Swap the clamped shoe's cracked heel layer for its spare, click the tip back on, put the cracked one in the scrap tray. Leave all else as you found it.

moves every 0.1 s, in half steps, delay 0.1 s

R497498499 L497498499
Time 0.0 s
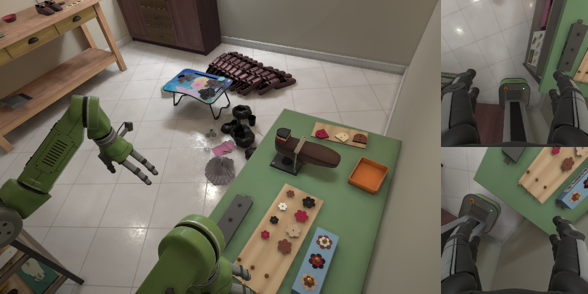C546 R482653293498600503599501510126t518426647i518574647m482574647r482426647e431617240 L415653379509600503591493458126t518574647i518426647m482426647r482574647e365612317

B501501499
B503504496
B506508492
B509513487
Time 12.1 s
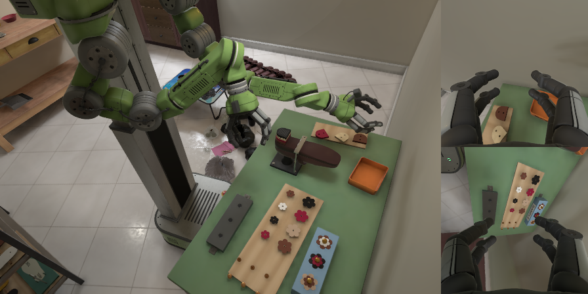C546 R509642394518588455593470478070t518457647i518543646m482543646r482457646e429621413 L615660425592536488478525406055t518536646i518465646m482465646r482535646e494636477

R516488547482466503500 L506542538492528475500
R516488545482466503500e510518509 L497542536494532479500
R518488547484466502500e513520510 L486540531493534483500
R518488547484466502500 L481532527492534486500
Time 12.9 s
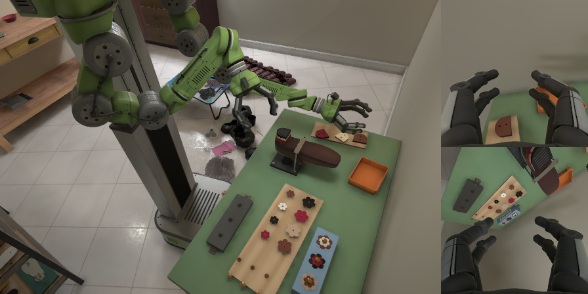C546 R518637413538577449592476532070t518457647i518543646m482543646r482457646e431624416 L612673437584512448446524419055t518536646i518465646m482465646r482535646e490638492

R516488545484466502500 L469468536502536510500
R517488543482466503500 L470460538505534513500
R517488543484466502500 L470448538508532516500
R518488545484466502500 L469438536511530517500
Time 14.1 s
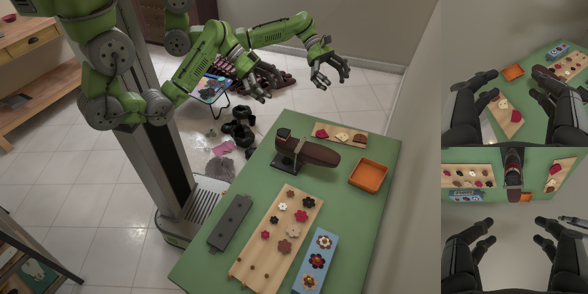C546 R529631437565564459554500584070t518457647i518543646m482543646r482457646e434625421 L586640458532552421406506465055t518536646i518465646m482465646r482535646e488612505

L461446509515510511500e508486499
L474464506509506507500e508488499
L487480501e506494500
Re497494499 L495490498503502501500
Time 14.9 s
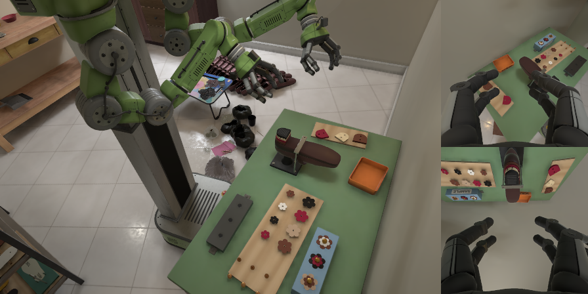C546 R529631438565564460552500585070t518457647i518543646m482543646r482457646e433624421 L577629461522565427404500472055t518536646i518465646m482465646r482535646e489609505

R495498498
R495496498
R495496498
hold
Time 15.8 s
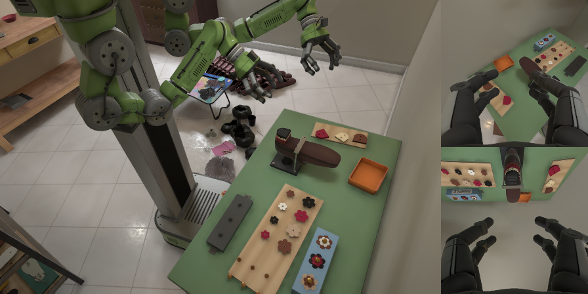C546 R529631437565564460552500585070t518457647i518543646m482543646r482457646e433624420 L577629461522565427404500472055t518536646i518465646m482465646r482535646e489609505

R497540499e497536499 L497542499e498536501
R497542499e499538498 L497542499e498538501
R497538499e500538500 L496538500e500538500
R497534499e501536502 L496534500e500536500
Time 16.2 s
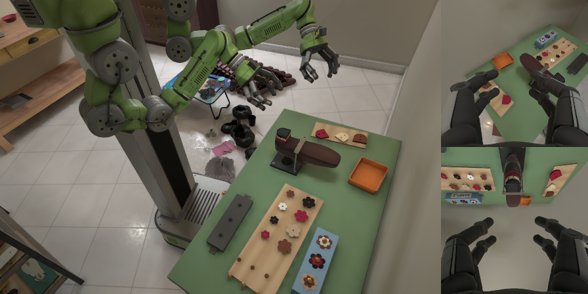C546 R529639437565564460552500585070t518457647i518543646m482543646r482457646e432631420 L577638461522564427404500472055t518536646i518465646m482465646r482535646e489616505

R496532500e501536502 L497532499e500536500
R496536500e500536500 L497534499e502536499
R497536499e500536500 L497534499e502536499
R497534499e503536501 L497534499e500536500
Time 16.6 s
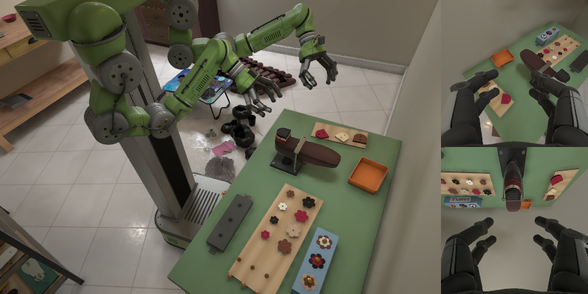C546 R528647437565564460552500585070t518457647i518543646m482543646r482457646e432639420 L577645461522565427404500472055t518536646i518465646m482465646r482535646e489623505

R497532499e503536501 L497532499e502536499
R498536501e501536502 L497536499e500538500
R497536499e500536500 L497534499e500536500
R497534499e500536500 L497534499e500536500
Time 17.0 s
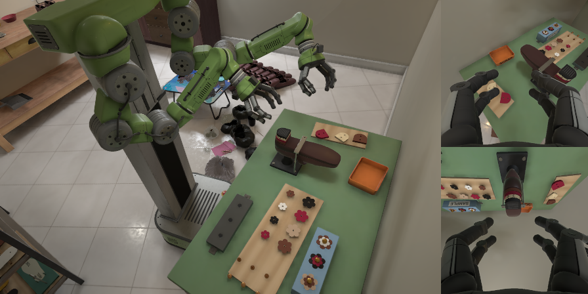C546 R529654437565564460552500585070t518457647i518543646m482543646r482457646e432646420 L577653461522565427404500472055t518536646i518465646m482465646r482535646e489631505

R497528499e503534501 L497528499e502534499
R497518499e503526503 L497516499e504528500
R497504499 Le503512501
Re503502501 Le503502501
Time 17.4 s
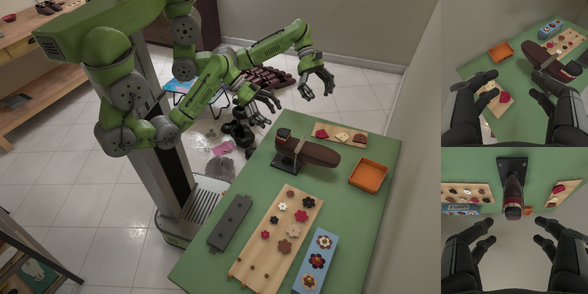C546 R529659437565564460552500585070t518457647i518543646m482543646r482457646e433653420 L577658461522565427404500472055t518536646i518465646m482465646r482535646e489638505

hold
hold
R497500499i500499500m500499500r500501500
R503506497t500505500i500495500m500495500r500505500
R509512490
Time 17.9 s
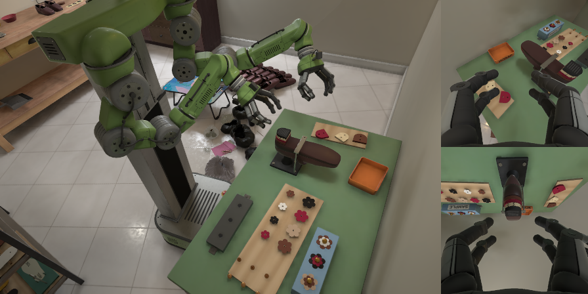C546 R529659437565564460552500585070t518457647i518543646m482543646r482457646e433653421 L577657461522564427404500472055t518536646i518465646m482465646r482535646e489638505

R519522482t500505500
R527530476t500506499i500491499m500491499r500509499
R531534475502498499500t500501500i500499500m500499500r500501500
R531532475
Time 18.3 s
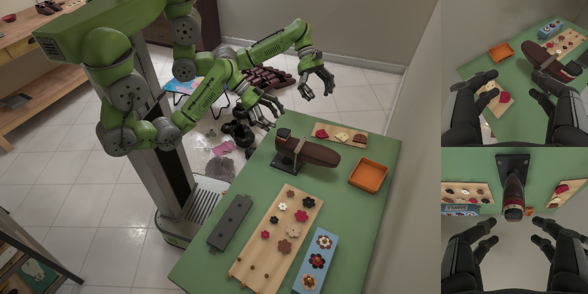C546 R534664434565564460552500585055t518464646i518535646m482535646r482465646e434656420 L577658461522565427404500472055t518536646i518465646m482465646r482535646e489638505

R522524480
R514516486
R504508494499498498500
hold
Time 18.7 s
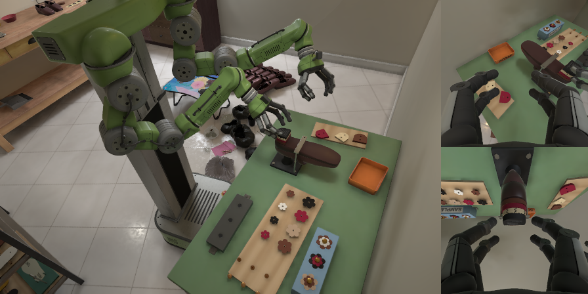C546 R538669430565565461552500586058t518463647i518537646m482537646r482463646e435657419 L577658461522565427404500472055t518536646i518465646m482465646r482535646e489638505

hold
R503502497t500503500i500497500m500497500r500503500
R510504492i500495500m500495500r500505500
R513506490t500510498i500486498m500486498r500514498
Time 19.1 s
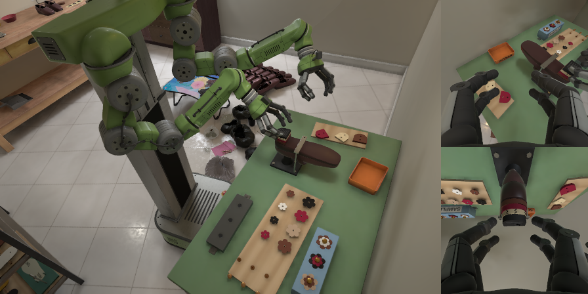C546 R539669430566564461551500586058t518463647i518537646m482537646r482463646e435658419 L577658461522564427404500472055t518536646i518465646m482465646r482535646e489638505

R512504493t500502500i500497500m500497500r500503500
R505502496500502500500t500499500i500503500m500503500r500497500
Rt500496501i500506501m500506501r500494501
hold
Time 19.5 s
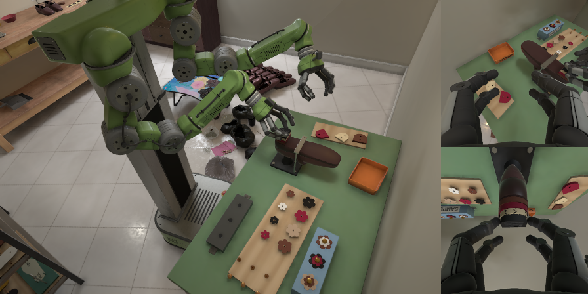C546 R541671429566564461551500586047t518468646i518531646m482530646r482470646e436658420 L577658461522565427404500472055t518536646i518465646m482465646r482535646e489638505

hold
Rt500503500i500497500m500497500r500503500
Rt500509500i500492500m500492500r500508500
Rt500512500i500488500m500488500r500512500
R497500499t500513500i500488500m500488500r500512500
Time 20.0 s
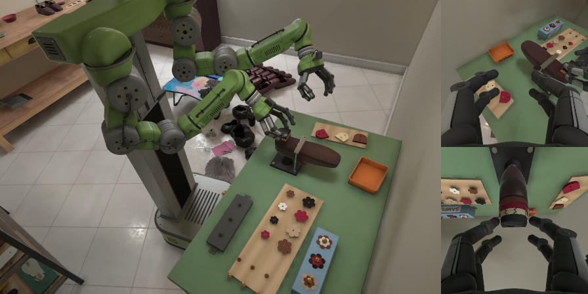C546 R541670429566564460552500586046t518469647i518531647m482531647r482469647e436658420 L577658461522564427404500472055t518536646i518465646m482465646r482535646e489638505

Rt500502499i500499500m500499500r500501500
Rt500511496i500484495m500489496r500511496
Rt500521491i500470487m500477489r500523489 L498500501
Rt500528488i500461482m500469484r500531484
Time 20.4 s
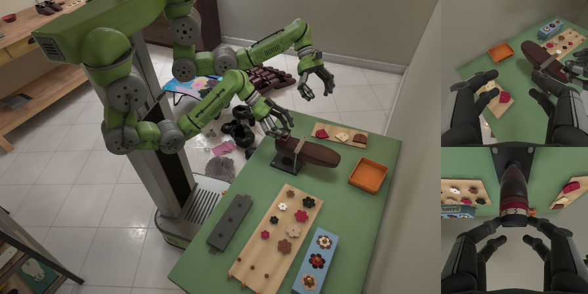C546 R541670429566564460552500586040t518472647i518528647m482522646r482479646e436658420 L577658461522564427404500472055t518536646i518465646m482465646r482535646e489638505

Ri500463483m500478489r500522489
R497496499t500530488i500461482m500485493r500515493
R498494501
R498488501
R498478501 L497498497
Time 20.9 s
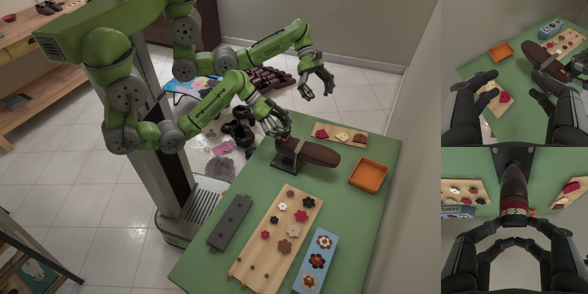C546 R541671429566564460552500586037t519474646i518527646m482505640r482495640e436658420 L577658461522565427404500472055t518536646i518465646m482465646r482535646e489638505

R497470499 L489500489501494502500
R494476491 L481502479503486501500
R494480462e502496499 L471504464507476502500e457532485
R490484431e480496478 L463504450508468503500
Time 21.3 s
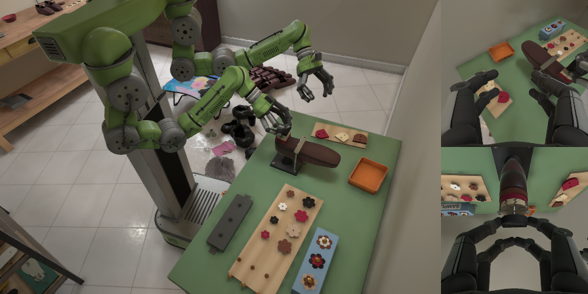C546 R541666428566564460552500586037t518474646i518527646m482505640r482495640e437657420 L576658459524565428405499467055t518536646i518465646m482465646r482535646e486639504

R488490404 L456506442509464505500
R487488391 L455502440509462505500
R487494385 L448510439508462503500
R489494384 L442508435505462502500
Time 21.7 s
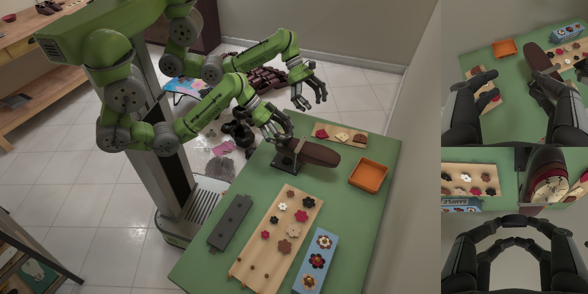C546 R540664411566564461551499586037t518474646i518527646m482505640r482495640e432657415 L568660449538570440416499445055t518536646i518465646m482465646r482535646e474644500

R490494386 L432512432503462501500
R488492387 L428512432500462500500
R488492387 L423516440497464499500
R487492385e500494489 L421518452497468499500
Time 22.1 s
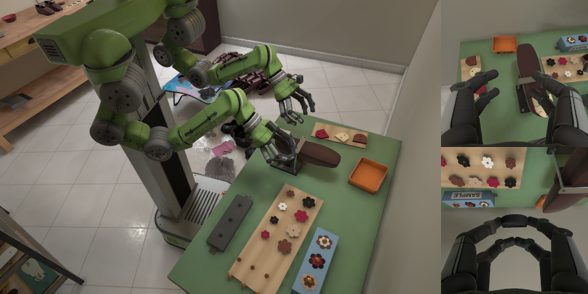C546 R538662387566564461551499586037t518474646i518527646m482505640r482495640e428658412 L556662435552572455434500425055t518536646i518465646m482465646r482535646e462647500

R488492387 L431520471500478500500
R487492391 L448518488501486502500
R489494412 L471512498
R493496438 L490502502500498500500
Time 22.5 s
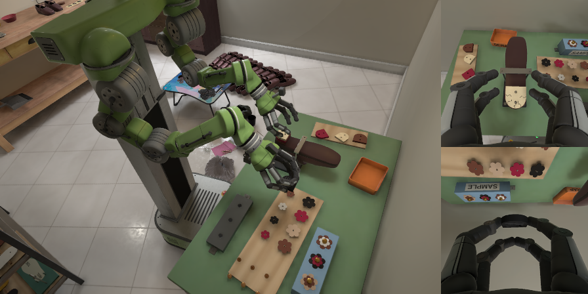C546 R535661364566564461551499586037t518474646i518527646m482505640r482495640e430658409 L542666428560572464448500414055t518536646i518465646m482465646r482535646e456648504

R496496467 L499500503
hold
hold
hold
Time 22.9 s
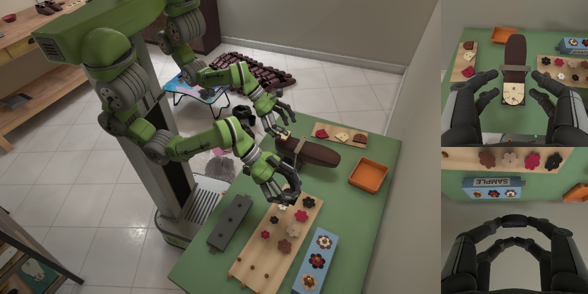C546 R535661355566564461551499586037t518474646i518527646m482505640r482495640e432657407 L541667428560572465449500414055t518536646i518465646m482465646r482535646e456648505

hold
hold
R501500504 L498498501
hold
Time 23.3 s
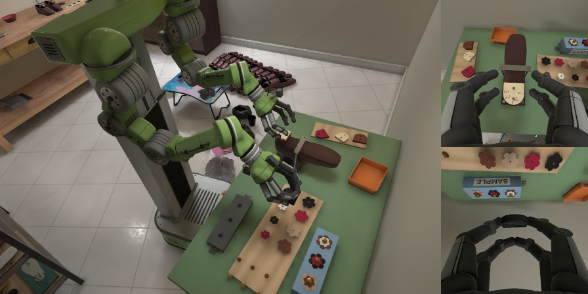C546 R535661355566564461552500586037t518474646i518527646m482505640r482495640e432657407 L541666428560572464449500414055t518536646i518465646m482465646r482535646e456648505

L496498501
hold
hold
L498506501
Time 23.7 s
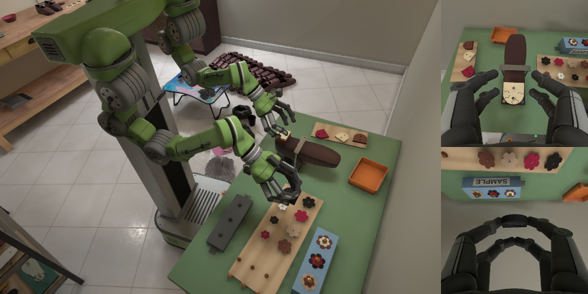C546 R535661355566564461552500586037t518474646i518527646m482505640r482495640e432657407 L541666428560572464449500414055t518536646i518465646m482465646r482535646e455648505

L501514502t500496500i500506500m500506500r500494500e500512500
L501520502500502500500t500498500i500501500m500501500r500499500
L501520502t500496499i500506499m500506499r500494499
L498518501500502500500t500501500i500499500m500499500r500501500
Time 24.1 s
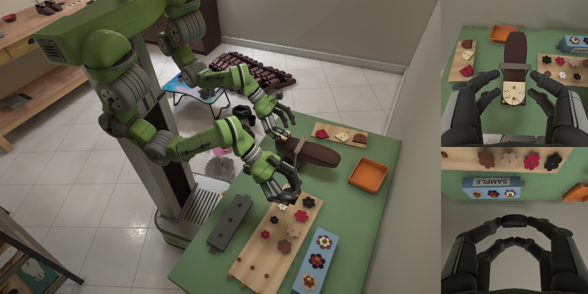C546 R535661355566564461552500586037t518474646i518527646m482505640r482495640e432658407 L541669428560572464448500414050t518533647i518467646m482467646r482533646e455649505

L498516501
L498510501
hold
hold
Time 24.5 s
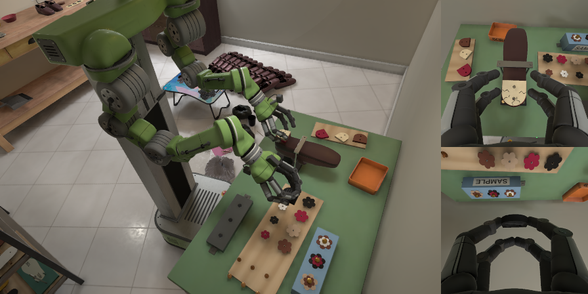C546 R535661355566564461552500586037t518474646i518527646m482505640r482495640e432658407 L541672428559572464448500415051t518534646i518467646m482467646r482533646e455650506

Lm500499500
Lt500497500i500502500m500502500r500498500
Lt500495500i500505500m500505500r500495500
hold
Lt500495500i500505500m500505500r500495500
Lt500499500i500501500m500501500r500499500
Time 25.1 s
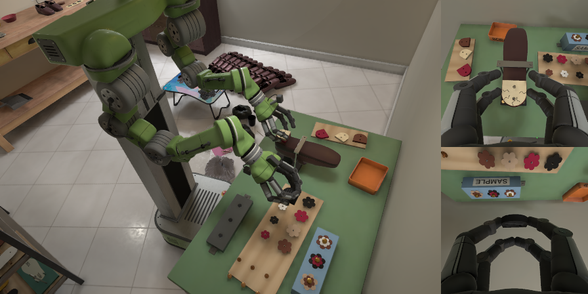C546 R535661355566564461552500586037t518474646i518527646m482505640r482495640e432658407 L542672428559572464448500415044t518530647i518470646m482470646r482530646e455650506

Lt500496499i500506499m500506499r500494499
Lt500494498i500510497m500512497r500488497
Lt500492498i500511497m500513497r500487497
Lt500495499
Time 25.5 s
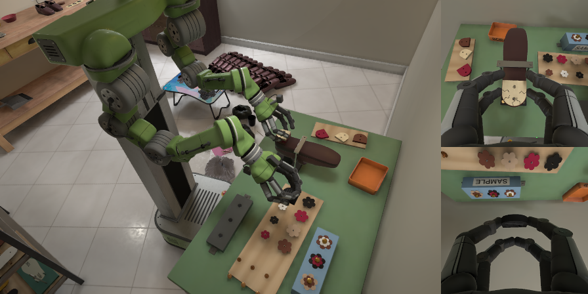C546 R535661355566564461552500586037t518474646i518527646m482505640r482495640e432658407 L542672428559572464448500415030t518524645i518478645m482472646r482528646e455650506

hold
Lt500505502i500492503m500503500r500498500
L498490501r500497500
L498482501
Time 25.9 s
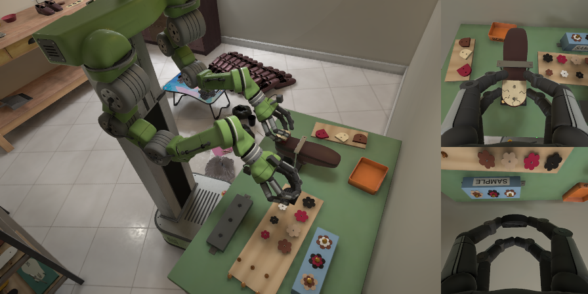C546 R535661355566564461552500586037t518474646i518527646m482505640r482495640e432658407 L542672428559572464448500415028t518523646i518479645m482471647r482529647e455650506

L501472502m500505500r500495500
L506466500499502498500
L532466494496504495500m500506500r500494500
L559476486495508493500r500494499
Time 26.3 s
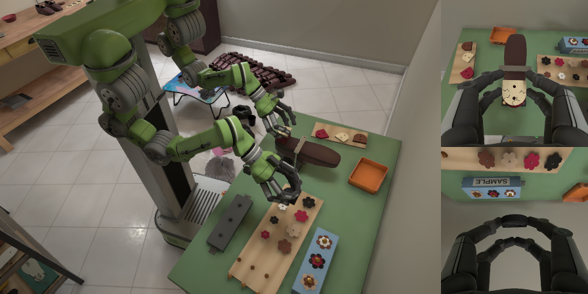C546 R535661355566564461552500586037t518474646i518527646m482505640r482495640e432658407 L543667428559571463447500415035t518526647i518475646m482471647r482529647e456649505

L586486479494510491500m500507499r500493499
L602496475495510493500
L607506471496510495500m500508498r500493498
L606512469499510498500r500492498
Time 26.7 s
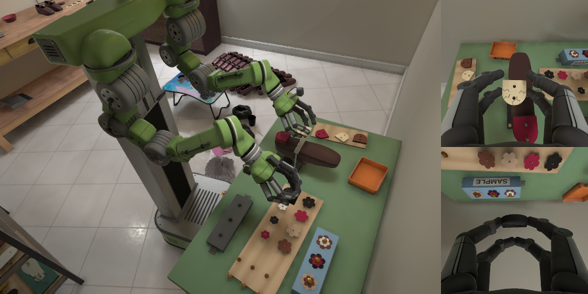C546 R535661355566564461552500586037t518474646i518527646m482505640r482495640e432658407 L561665423560568457442500419035t518526647i518474647m482471648r482529648e465649497

L603516468500508500500
L605516467500508500500m500509498r500491498
L605518465501508502500m500509497
L605518467503508501500r500490497
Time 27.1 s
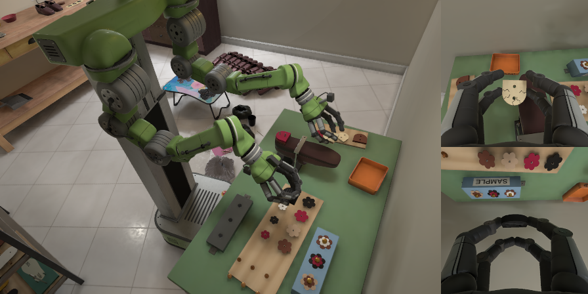C546 R535661355566564461552500586037t518474646i518527646m482505640r482495640e432658407 L583669416556568453437500423035t518526647i518474647m482472648r482528647e482646487

L603520468503508501500m500510497
L596526466500508500500
L581546466500506500500m500511497r500490497
L563568464500504500500r500489497
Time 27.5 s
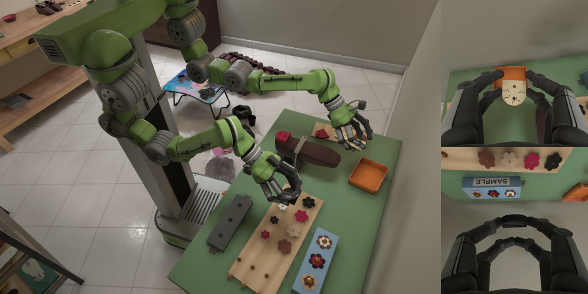C546 R535661355566564461552500586037t518474646i518527646m482505640r482495640e432658407 L604674409552570451432499426035t518526647i518474647m482472647r482528647e502640478

L547586462500504500500
L539590463502504499500m500512497r500488497
L529576469
L520554479499502498500
